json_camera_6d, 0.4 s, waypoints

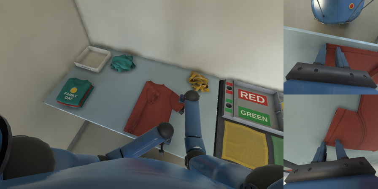R 300 55 920, 13 19 97, -94 -29 19, 30. L 110 282 783, 1 53 85, -94 -29 19, 30. Base. Head 6 58. Camera 848, 0 -53 -85
{"right": {"position": [0.300, 0.055, 0.920], "rotation": [-0.320, 0.937, -0.137, -0.938, -0.293, 0.186], "gripper": 0.030}, "left": {"position": [0.110, 0.282, 0.783], "rotation": [-0.349, 0.798, -0.491, -0.937, -0.294, 0.188], "gripper": 0.030}, "base": [0.000, 0.000, 0.000], "head": [0.104, 1.013]}

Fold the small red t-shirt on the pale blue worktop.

{"right": {"position": [0.293, 0.053, 0.922], "rotation": [-0.317, 0.938, -0.137, -0.939, -0.290, 0.186], "gripper": 0.010}, "left": {"position": [0.103, 0.281, 0.786], "rotation": [-0.349, 0.794, -0.499, -0.937, -0.293, 0.189], "gripper": 0.010}, "base": [0.000, 0.000, 0.000], "head": [0.105, 1.013]}
